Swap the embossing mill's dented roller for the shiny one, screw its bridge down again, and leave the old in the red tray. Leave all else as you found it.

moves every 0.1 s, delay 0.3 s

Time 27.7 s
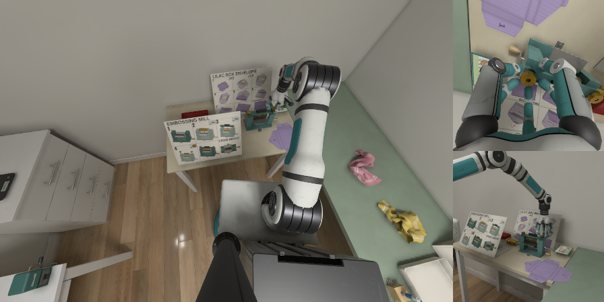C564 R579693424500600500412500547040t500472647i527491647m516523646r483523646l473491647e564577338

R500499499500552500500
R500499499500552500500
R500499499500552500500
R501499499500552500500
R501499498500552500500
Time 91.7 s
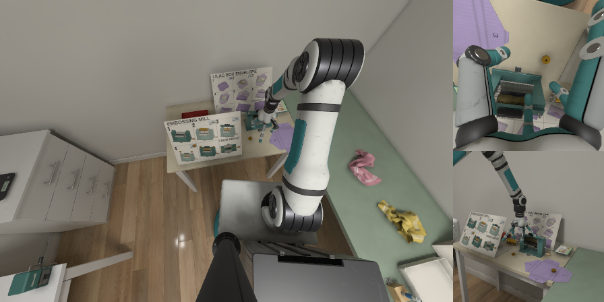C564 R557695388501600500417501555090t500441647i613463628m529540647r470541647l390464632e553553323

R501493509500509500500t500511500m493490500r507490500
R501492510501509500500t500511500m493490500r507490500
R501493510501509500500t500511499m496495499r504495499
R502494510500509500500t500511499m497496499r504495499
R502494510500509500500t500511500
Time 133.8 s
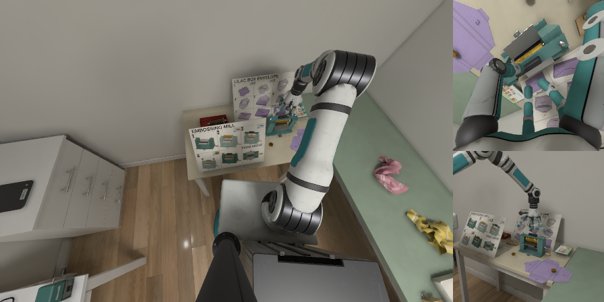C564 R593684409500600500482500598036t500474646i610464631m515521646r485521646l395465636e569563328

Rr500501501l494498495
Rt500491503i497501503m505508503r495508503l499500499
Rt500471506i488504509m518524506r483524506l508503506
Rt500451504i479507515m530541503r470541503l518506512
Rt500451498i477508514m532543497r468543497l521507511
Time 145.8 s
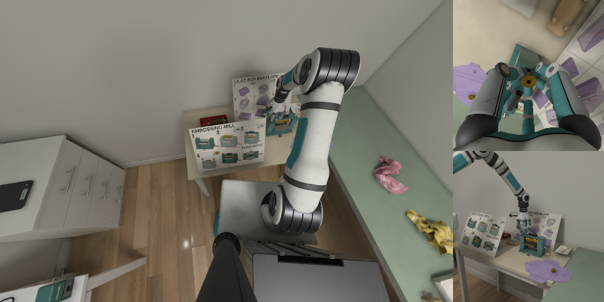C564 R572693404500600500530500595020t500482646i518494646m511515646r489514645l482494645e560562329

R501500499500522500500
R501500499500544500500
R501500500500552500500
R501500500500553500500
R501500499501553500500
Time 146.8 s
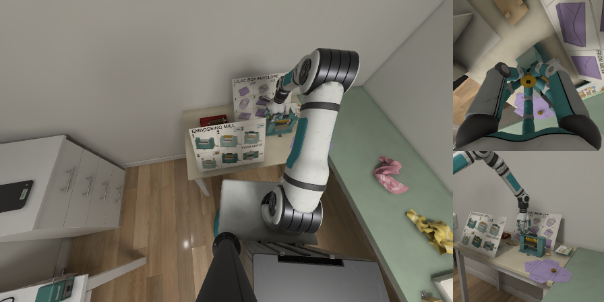C564 R572694404500600500599500516020t500482646i518493645m511514646r489514645l482493646e561562330

R501500500501552500500
R501500500500553500500
R501500500500553500500t500515492i480507488r513485489l519503489
R501500500500549499500t500511494i485505491m490487491r510489492l515503492
R501500500500531500500t500504498i495502497m496495497r503496497l505501497
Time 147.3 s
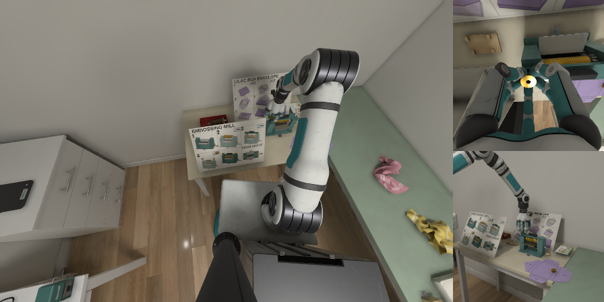C564 R572694404500600500560500420020t500482646i518493645m511514646r489515645l482493646e561562330

R501500500500512500500t500499500i500499500m501500500r501500500l500499500
R501498499i500499500r500501500l499499500
R501497499501495500500t500499500i500499500m500500499
R501497500501476500500t500499500i501500500m500500499r500500499l500499500
R501498499500458500500t500497499i503499499m501502499r499502499l498499499
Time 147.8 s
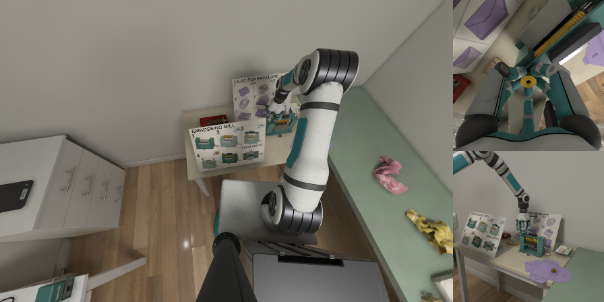C564 R572694404500600500505500400023t500481646i519493646m512515646r488516646l481494646e561562330

R501499499500450500500t500493500i507498500m504506500r497505499l494498500
R501499499500449500500m505507500r496507500
R500499499500448500500t500495501i504499501m503505501r497505501l495499501
R500499499500448500500i502500501r499502501
R500499499500448500500
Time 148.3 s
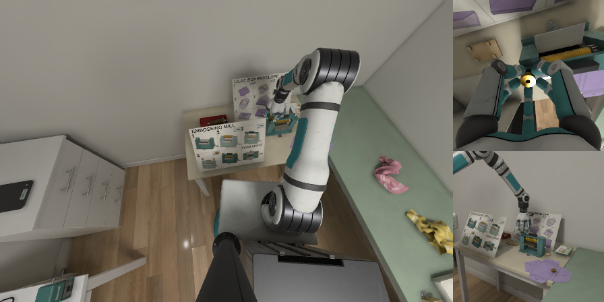C564 R573693404500600500563500422032t500476646i523491645m514519645r486519645l477492646e561562330

R501499499500448500500
R501499499500448500500
R501499499500448500500
R500499499500448500500
R500499498500449500500
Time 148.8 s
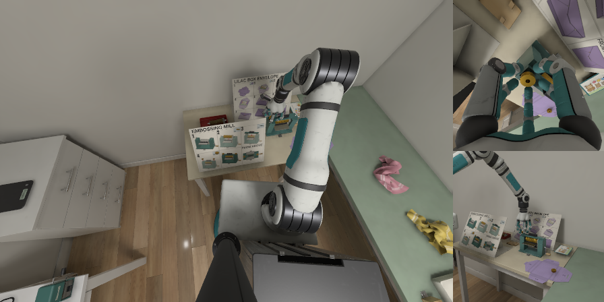C564 R572693404500600500599500510040t500472647i526491647m517523646r484523646l474491647e560562329

R500499498500449500500
R501499499500452500500t500502500i499501500m499499500r501499500l501501500
R501500499500469500500t500505500i495502500m497496500r503496500l505502500
R501500499499488500500t500505500i492503500m495494500r505494500l508503500
Rt500505500i495502500r502496500l505501500
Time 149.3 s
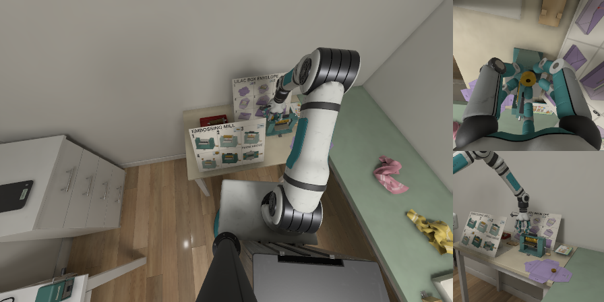C564 R572693404500600500548500588040t500472647i526491647m517523646r484522646l474491647e560561329

Rt500505500i495502500m497496500r503496500l505502500
Rt500505500i496501500m497496500r503496500l504501500
Rt500505497i492503496m496494496r505494496l508503496
R500499499501504500500t500510494i485505491m492488491r508489492l515505491
R500499499501522500500t500513492i481506488m489485488r510486489l518506488
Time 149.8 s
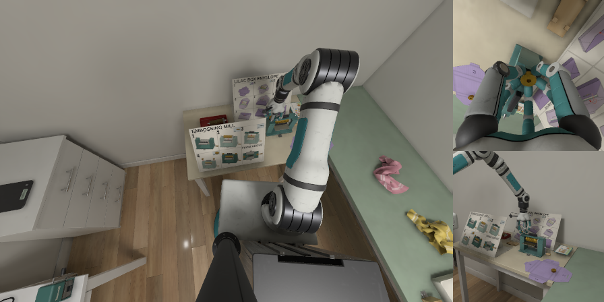C564 R572694404500600499530501595027t500478647i520493647m512517647r487517646l480494647e560562330

R500498500500541500500m490486490
R501498500500550500500t500510494i485505491m492488492r507488492l514504491
R501498500501552500500t500512493i483506489m491486490r508486491l516505490
R501497500501552500500t500513493i481507488m490484490r509485490l519505489
R501497500500552500500t500514492m490484489r510485489l519506488
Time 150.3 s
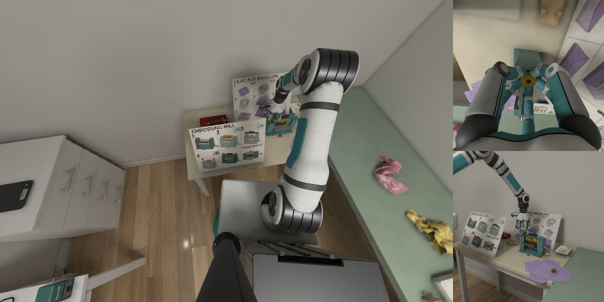C564 R572694404500600499566500575022t500481646i518494646m510515645r490515645l483495646e560562330

R501497500500552500500i481507488
R500497500501552500500
R501497500501553500500
R501497500501553500500
R501497500500552500500
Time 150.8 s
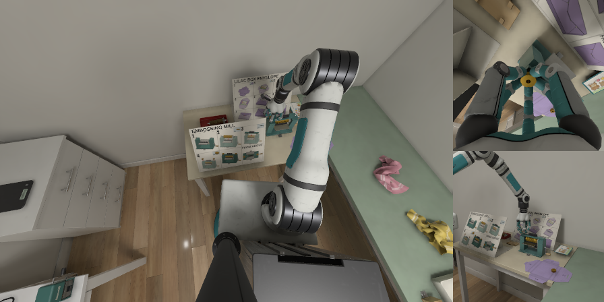C564 R572694404500600499599500486021t500481645i517494646m510515645r490515645l483495645e561562330

R501497500500552500500
R501497500500552500500
R501497500500548499500t500510494i485505491m493487492r507488492l515504491
R501497500500531499500t500503499i495502498m497495498r502496498l505501498
R501497500501512500500t500499500i501500500m500501500r499500500l499500500
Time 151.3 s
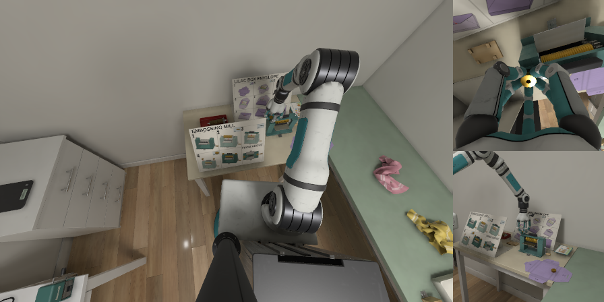C564 R572694404500600500542500409021t500481645i517494646m510515645r490515645l483495645e561562330

hold
R501498499500495500500m500500499r500500499
R501499499500476500500t500499499i501499499m501500499r500500499l500499499
R500499499500458500500t500497500i503499500m502501499r499501499l498499499
R501499499500450500500t500494501i506498501m504504500r497504500l494498500
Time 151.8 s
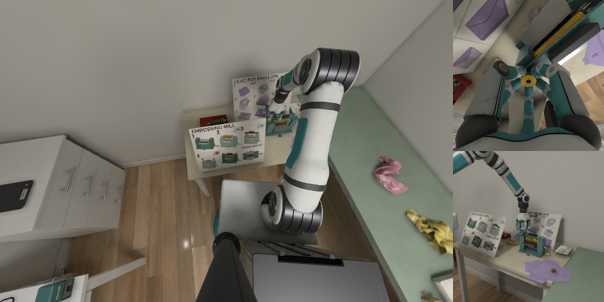C564 R572694404500600500506500400026t500479646i519494646m511518646r488517646l480494646e560562330

R501499499500448500500i506498501m504504501r496506501l492498500
R501500498500448500500t500496501i505498501r496506501l494498501
R500500498500448500500i503499500m502502501r498503501l497499501
R500499499500448500500r499500501l500500501
R500499499500448500500t500499500
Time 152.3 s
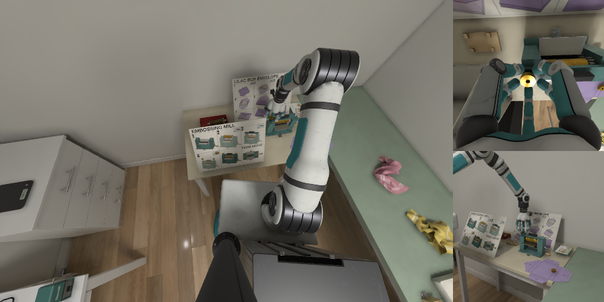C564 R572693404500600500577500437036t500474646i524492646m515521646r485521646l475492646e560562330

R501499499500449500500
R501499499500449500500
R501499499500448500500
R500499499500448500500
R500499499500448500500
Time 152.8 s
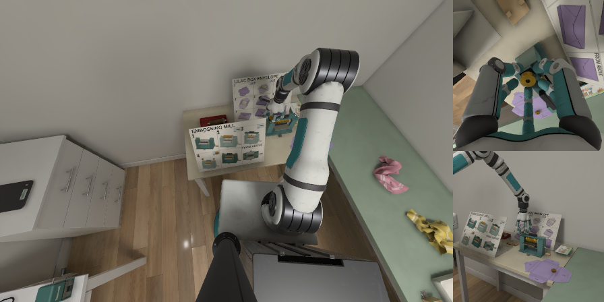C564 R572694404500600500596500529040t500472646i526491646m516522646r483523647l473491647e560562330

R501499499500452500500t500501500i499501500m500499500r502498500l502501500
R501499499499469500500t500505500i496502500m497496500r504496500l505502500
R500499499499488500500t500508500i492503500m495493500r504496500
R500499499t500505500i496501500m497496500r504495500l505502500
Rt500505500i495501500m497496500r503495500l505502500
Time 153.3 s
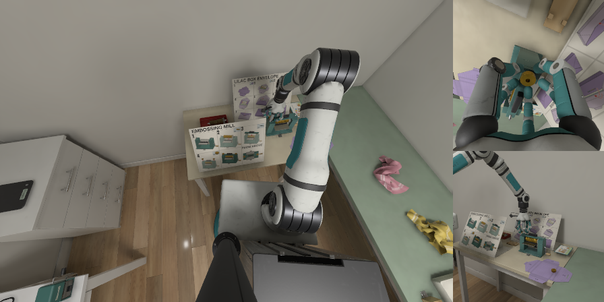C564 R573693404500600500535500594039t500473646i526492646m516522646r484522647l474492647e560562330

Rt500501500i499500500m499499500r501498499l502500499
Rt500506497i491503496m494492496r505492495l509502495
R501499499501504500500t500512493i483505490m490486490r510486490l516505490
R501499499501522500500t500516491i478507486m487482486r513483487l521507487
R501499499500541500500m488484488
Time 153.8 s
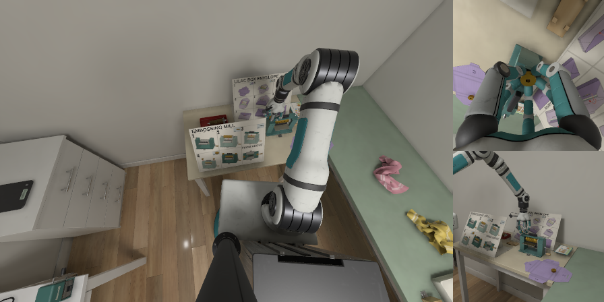C564 R572693404500600499530501595025t500479647i520494647m512516647r488516647l480494647e560562330

R501498499500550500500t500514492i480506488r511485489l519504489
R500498499500552500500
R500498499501553500500
R500498499501552500500
R500498499500552500500
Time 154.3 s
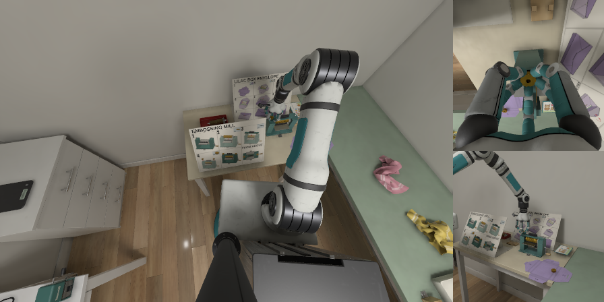C564 R572694404500600500580500560020t500481646i518494645m511514645r490514645l482495645e560562330

R500498500500552500500
R500498500501552500500
R500498500501552500500
R500498500500552500500m487485488l519502489
R501498500500552500500
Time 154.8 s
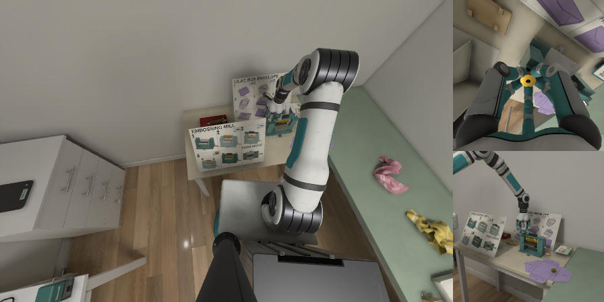C564 R572694404500600500594500467020t500481645i518495645m511514645r489514645l482495645e560562330

R501498500501552500500
R500498500501549500500t500511495i485504492m490488492r509489493l515502493
R501498500500531500500t500504499i495501498m497496498r503496498l505501498
R501498500500512500500t500499500i500499500m501500500r500501500l499500500
hold
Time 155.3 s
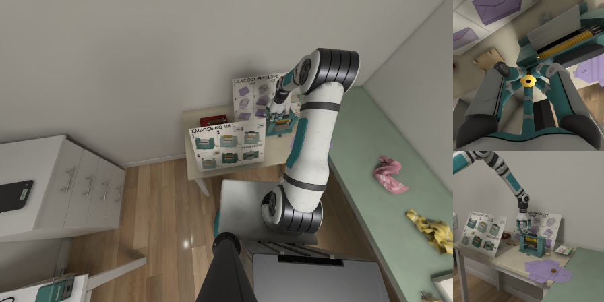C564 R572694404500600500525500403020t500481645i518495645m510514645r489514645l482495645e561562330

R501499500500495500500t500499499i501500499m500500499r500500499
R501499500500476500500t500499499i501500499m500500499r500500499l500499499
R500499499500458500500t500497500i503499499m501502499r499501499l498498499
R500499499500450500500t500494501i505498501m504505500r497505500l494497500
R501499499501448500500t500494501i505497501m505506500r497506500
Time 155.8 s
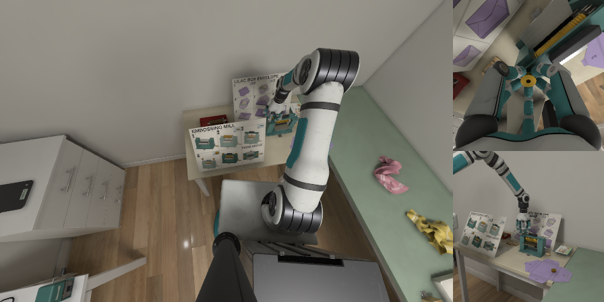C564 R572694404500600500513500401025t500480645i520495646m512516646r488517646l480495646e561562330

R501499499500448500500i504498501m504505501r497505501l496498501
R501499498500448500500l498499501
R500500498500448500500m500501501
R501499499500448500500
R500499499500448500500t500499500
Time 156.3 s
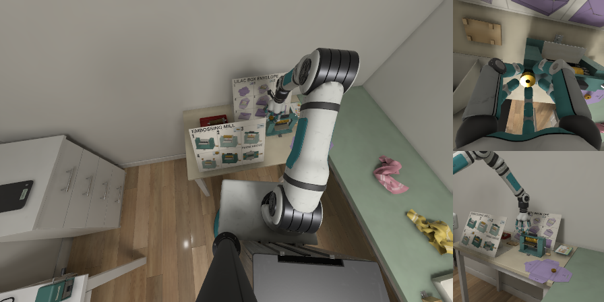C564 R572694404500600500588500453039t500473646i525492646m516522646r484522646l474492646e560562330

R500499499500449500500i501500500
R501499499500449500500
R501499499500448500500
R501499499500448500500
R500499499499452500500t500501500i499500500m499498500r501499500l501500500
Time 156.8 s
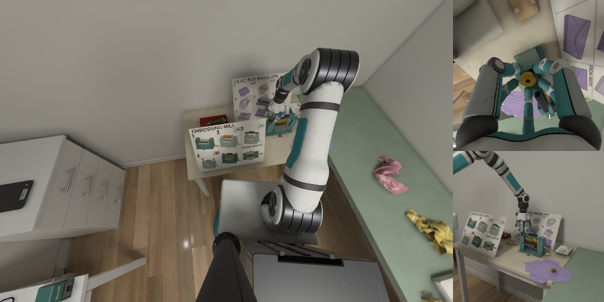C564 R572694404500600500588500547040t500472646i526492646m516523647r484523646l474492646e560562330

R500499499499469500500t500504500i496501500m497495500r503496500l504501500
R500499499500488500500t500508500i492502500m495493500r505493500l508502500
R501499499t500509500i491503500m497496500r503496500l504501500
Rt500504500i496501500m497495500r503496500l504501500
Rt500500499i498501500m499498500l502501500
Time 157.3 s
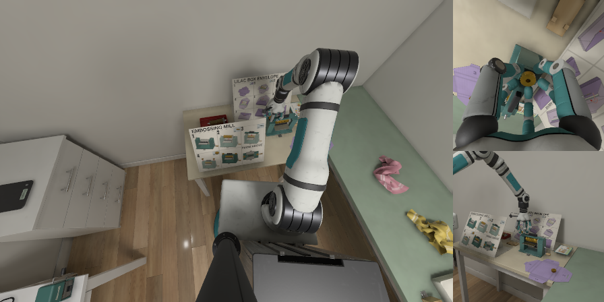C564 R572694404500600499530500595035t500474646i525492646m515520647r485521646l476492646e560562330

Rt500505497i493502496m495492496r505493496l508503496
R501500499500504500500t500512494i485505491m490487490r509487491l516505491
R501499499500522500500t500516491i479506486m487483486r512483487l520507487
R501498499500541500500t500510495i487504492m492489492r507489493l512504493
R501498499501550500500t500511495i487505493l513504493
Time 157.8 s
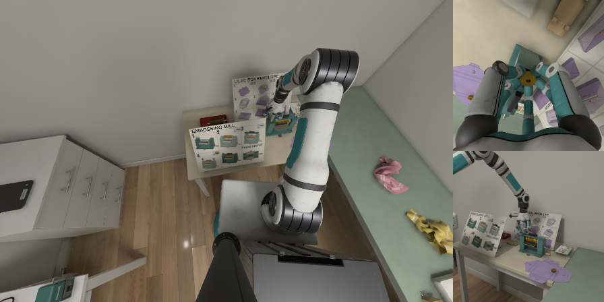C564 R572694404500600500531500595023t500479646i519494646m511515646r489515646l481494646e560562330

R501498499501552500500t500512494i485506491m491487491r508486491l515504491
R500498499501552500500t500514493i483506490m489485490r509485490l517504490
R500498499500552500500t500515492i481507488m488484488r509484489l518505489
R500498499500552500500
R501498500500553500500t500514492i482506489
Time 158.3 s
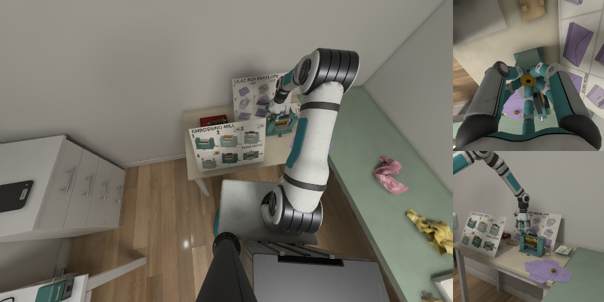C564 R572694404500600500585500552021t500480646i518494645m511515646r490515645l482494645e561562330

R501498499501553500500
R501498499501552500500
R500498500500552500500
R500498500500552500500
R501498500500552500500
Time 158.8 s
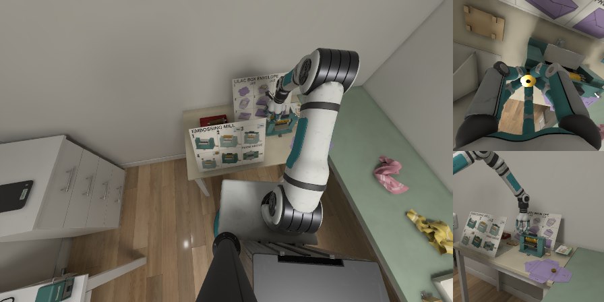C564 R572694404500600500586500448021t500481646i517494645m510515645r490515645l482494645e561562330

R501498500500549500500t500511495i486504492m492487492r507487492l514503492
R501498500500531499500t500504499i495502498m497495498r503495498l505501498
R501498500501511499500t500499500i501500500m500501500r500501500l499500500
hold
R501499499500495500500t500499499m500500499r500500499
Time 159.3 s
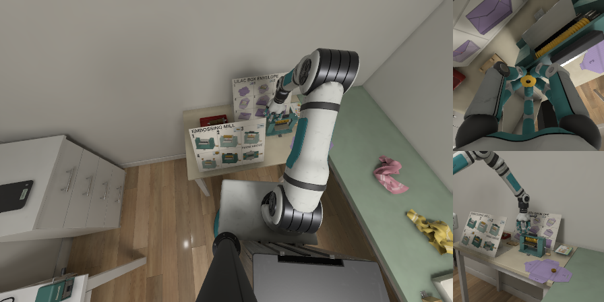C564 R572694404500600500510500400022t500481646i517495645m510515646r490515645l482494645e561562330

R500499499500477500500t500499499i501499499m500500499r500499499l500499499
R500499499500458500500t500497500i503499500m502501499r499501499l498499500
R501499499500449500500t500495501i506498501m505504500r496504500l494498500
R501499498500448500500t500495501i506498501m506505500r495506500l493498501
R501499498500448500500t500496501i505498501m504504501r496505501
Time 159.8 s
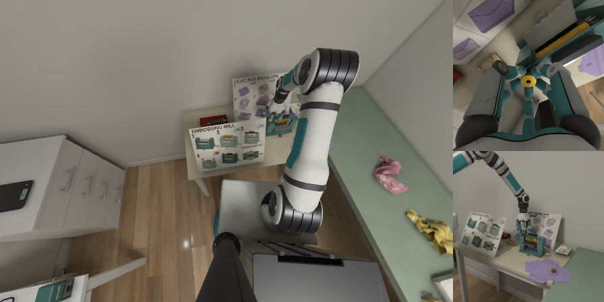C564 R572694404500600500529500404027t500479645i519494645m511519646r488518646l480493645e560562330

R500499499500448500500r498502501l498499501
R500500499500449500500
R500500499500449500500t500499500
R501499499499448500500
R501499499499448500500
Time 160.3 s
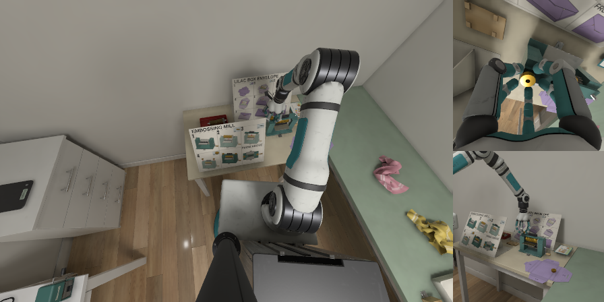C564 R572694404500600500596500471040t500473646i526492646m516523646r483523646l473491646e560562330

R501499499500448500500
R500499499500448501500
R500499499500448501500
R501499499500452500500t500501500i499500500m499499500r501499500l501501500
R501499499500470500500t500505500i496501500m497496500r503496500l505502500
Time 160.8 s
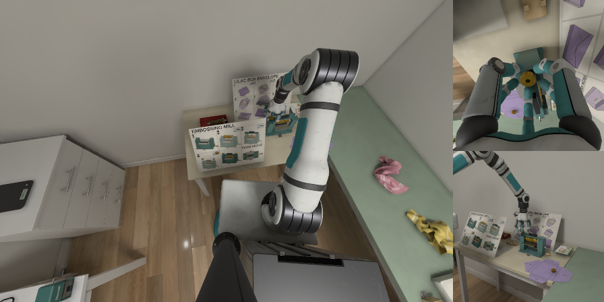C564 R572694404500600500577500564040t500472646i526492646m516523647r483523646l474491647e560562330

R500499499500488500500t500508500i492502500m495493500r505493500l508503500
Rt500505500i496501500m497496500r503496500l505501500
Rt500505500i496502500m497496500r503496500l505502500
Rt500501499i499501499m499498499r501499499l502500499
Rt500506497i491503495m494492495r506492495l510503495
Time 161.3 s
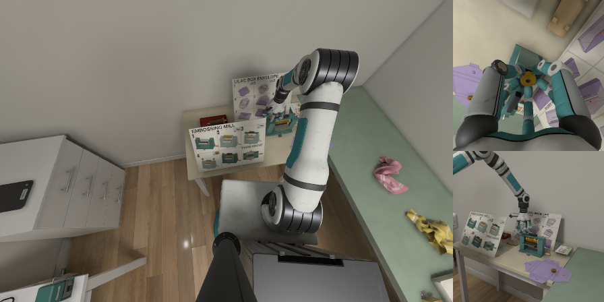C564 R572694404500600499530501595029t500478646i522493647m513519647r486519647l479493647e561562330

R501499499501504500500t500508495i488504493m493490493r507490493l513504492
R501499499501522500500t500509496i487504494m493490494r507490494l513504493
R501498499500542500500t500509495i486504493m492490493r508490493l514504492
R500498499500550500500t500510495i485504493m491489493r508489493l515503492
R500498499500552500500t500511494i483505490m489488491r509487491l517504490
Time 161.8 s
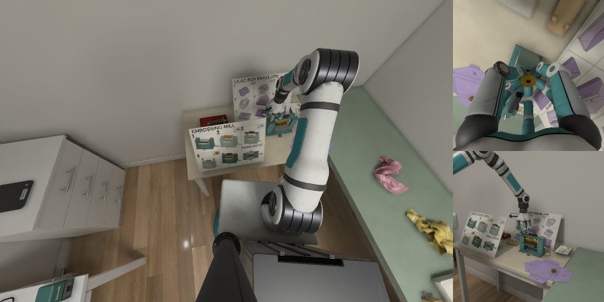C564 R572694404500600500536500593022t500481645i519494645m511515645r489515645l482495646e560562330

R501498499500552500500t500513493i482505489m488486490r510485490l520504489
R501498499500552500500i481506489m488485489r511485490l521504488
R500498499501552500500i481505489
R500498499501552500500
R500498500500552500500
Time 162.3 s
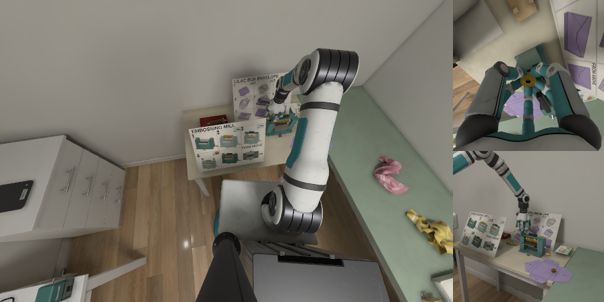C564 R572694404500600499597500525020t500481645i518494645m511514645r489514645l482495646e561562330

R500498500500552500500
R500498500500552500500
R500498500500553500500
R501498500500553500500
R501498500501548499500t500510495i485503492m491489492r509489492l516503491
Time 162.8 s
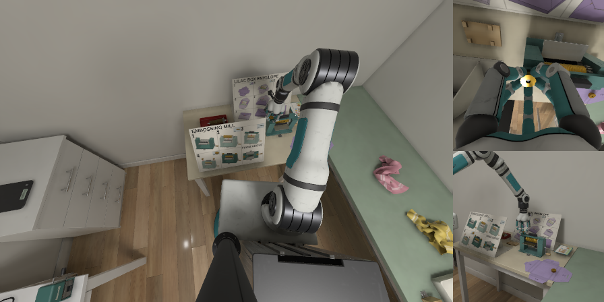C564 R572694404500600500574500433020t500481645i518495645m511514645r489514645l482495646e560562330

R501498500501530499500t500503499i495501498m497496498r503496498l506501498
R501498500500512500500t500499500i501500500m501500500r499500500l500499500
R501498500500502500500l499500500
R501498500500495500500t500499499m500500499r500500499
R500499500500477500500i501500499m500500499r500500499l500499499
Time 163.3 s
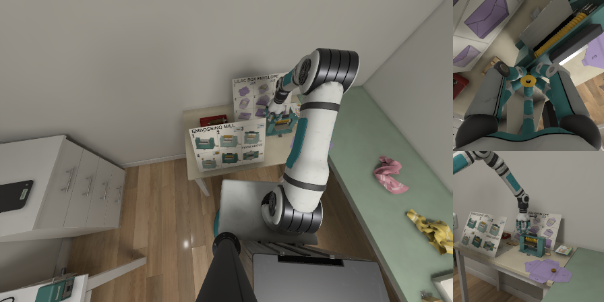C564 R572694404500600500508500400021t500481645i518494646m511515645r489515645l482495646e561562330

R500499499500458500500t500497500i503499499m501502499r499502499l498498499
R501499499500449500500t500494501i506497500m504505500r497505500l494497500
R501499499500448500500t500494501i506497501m505506500r497506500
R501500498500448501500m504505501r497505501
R500499498500448501500t500498501i502499501m502503501
